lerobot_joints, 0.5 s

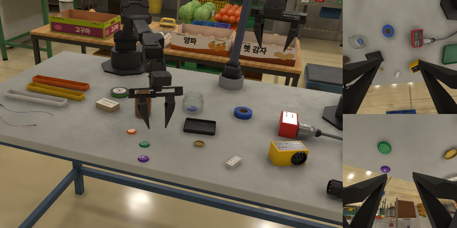R joints 41 48 48 -1 57 1, 560 -45 76, 36 30 -88, -64 77 0, 45. L joints 52 2 79 -1 99 51, 288 182 274, 3 0 -100, 2 100 0, 66. Camera 1320 342 565, -80 -37 -47, -44 90 5
{"right_j1.pos": 40.5, "right_j2.pos": 47.8, "right_j3.pos": 47.7, "right_j4.pos": -0.7, "right_j5.pos": 56.6, "right_j6.pos": 1.0, "right_grip.pos": 68, "left_j1.pos": 52.4, "left_j2.pos": 1.7, "left_j3.pos": 78.5, "left_j4.pos": -1.5, "left_j5.pos": 99.0, "left_j6.pos": 51.1, "left_grip.pos": 100}

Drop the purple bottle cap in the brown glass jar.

{"right_j1.pos": 36.8, "right_j2.pos": 60.5, "right_j3.pos": 29.5, "right_j4.pos": 0.2, "right_j5.pos": 58.0, "right_j6.pos": 0.1, "right_grip.pos": 68, "left_j1.pos": 52.4, "left_j2.pos": 1.7, "left_j3.pos": 78.5, "left_j4.pos": -1.5, "left_j5.pos": 99.0, "left_j6.pos": 51.1, "left_grip.pos": 100}
